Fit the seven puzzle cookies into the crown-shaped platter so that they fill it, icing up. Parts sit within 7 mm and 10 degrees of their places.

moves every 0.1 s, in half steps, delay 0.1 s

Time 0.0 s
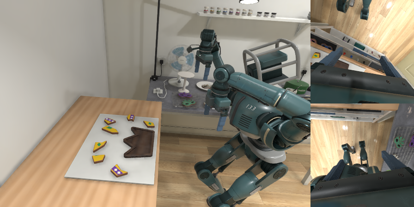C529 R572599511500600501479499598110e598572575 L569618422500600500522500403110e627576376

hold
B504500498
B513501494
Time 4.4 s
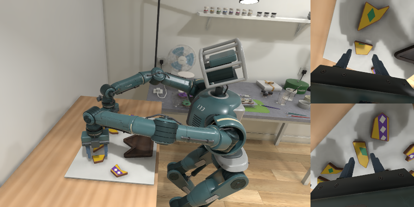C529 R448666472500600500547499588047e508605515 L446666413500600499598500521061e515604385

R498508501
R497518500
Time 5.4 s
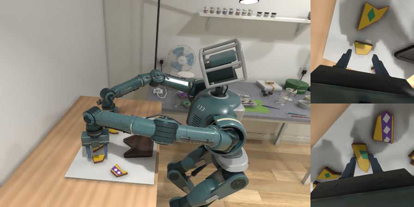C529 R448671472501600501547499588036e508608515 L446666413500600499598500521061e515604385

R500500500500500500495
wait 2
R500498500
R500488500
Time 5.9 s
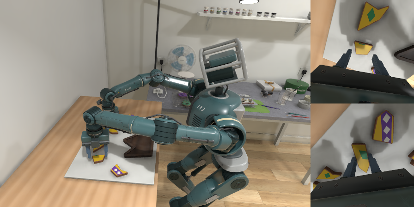C529 R448671472501600501547499588035e508607515 L446666413500600499598500521061e515604385

R502476499
R514468491500502500500
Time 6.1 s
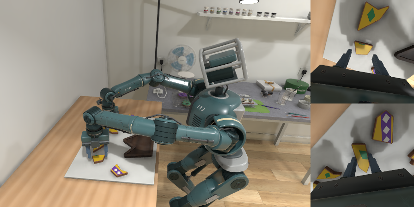C529 R448669472501600501547499588035e508606515 L446666413500600499598500521061e515604385

R529466482500504500500
R553472464500510500500
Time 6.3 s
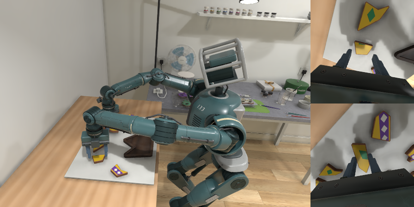C529 R450666470501600501548499588035e509603515 L446666413500600499598500521061e515604385

R578482447500514500500
R595490436500516500500
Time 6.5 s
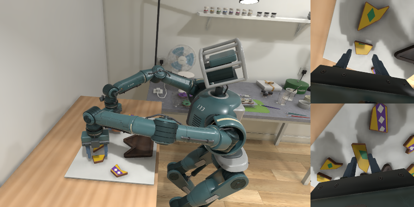C529 R457663466500600501552499586035e511597516 L446666413500600499598500521061e515604385

R601498433499518498500
R597504436499516498500
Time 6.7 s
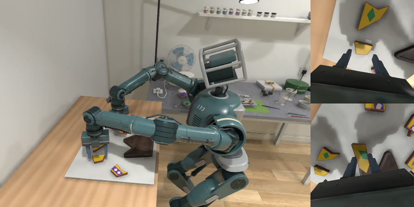C529 R468662458500600501557499582035e514593515 L446666413500600499598500521061e515604385

R587506442500514500500
R563508457500512500500e518478475
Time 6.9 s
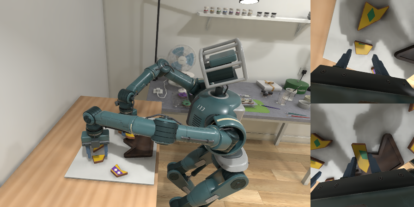C529 R478663452500600501562499579035e516590512 L446666413500600499598500521061e515604385

R537508475499508498500e512486483
R517506489
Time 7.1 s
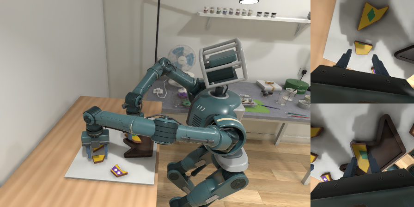C529 R484664447500600501565499576035e518588510 L446666413500600499598500521061e515603385

hold
R500500500
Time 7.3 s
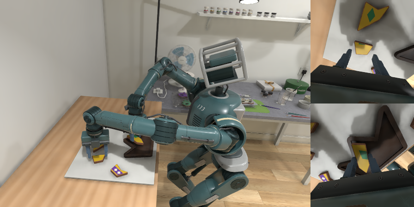C529 R485664446500600501566499575035e518588510 L446666413500600499598500521061e515604385

hold
hold
R500506500 L499510498
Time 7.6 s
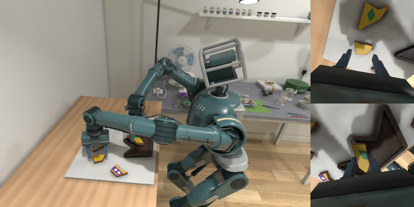C529 R485664447500600501566499575035e518588510 L446666413500600499598500521061e515604385

R500512500 L497520500
R500518500 L497524500
